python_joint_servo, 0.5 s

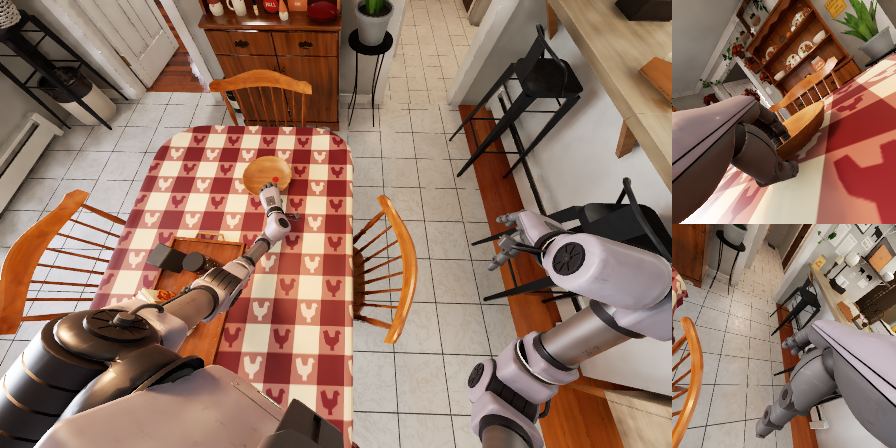R joints 35 15 118 -164 115 -172, 521 -204 1167, 0 0 -100, 100 0 0, 96, tips 15 -12 123, 26 105 124, 5 106 125, -16 106 122, -40 102 103. L joints 9 16 39 -103 -39 140, 519 510 782, 43 48 -77, -51 -58 -64, 26, tips 15 -27 124, 22 -67 125, 5 -68 126, -13 -68 122, -33 -69 109. Torso joints 703. Base. Head 30 67. Camera 210 29 1632, 34 19 -92, 50 -87 0
right.servo_j([0.606, 0.259, 2.064, -2.855, 2.006, -3.008])
right.gripper.move(0.096)
right.move_thumb(0.015, -0.012, 0.123)
right.move_index(0.026, 0.105, 0.124)
right.move_middle(0.005, 0.106, 0.125)
right.move_ring(-0.016, 0.106, 0.122)
right.move_little(-0.040, 0.102, 0.103)
left.servo_j([0.160, 0.283, 0.677, -1.803, -0.673, 2.436])
left.gripper.move(0.026)
left.move_thumb(0.015, -0.027, 0.124)
left.move_index(0.022, -0.067, 0.125)
left.move_middle(0.005, -0.068, 0.126)
left.move_ring(-0.013, -0.068, 0.122)
left.move_little(-0.033, -0.069, 0.109)
torso.move(0.703)
base.move(0.000, 0.000, 0.000)
head.move(0.523, 1.169)

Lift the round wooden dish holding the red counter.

left.servo_j([0.206, 0.300, 0.608, -1.843, -0.660, 2.484])
left.gripper.move(0.029)
left.move_thumb(0.015, -0.024, 0.124)
left.move_index(0.022, -0.068, 0.125)
left.move_little(-0.032, -0.068, 0.109)
head.move(0.522, 1.167)
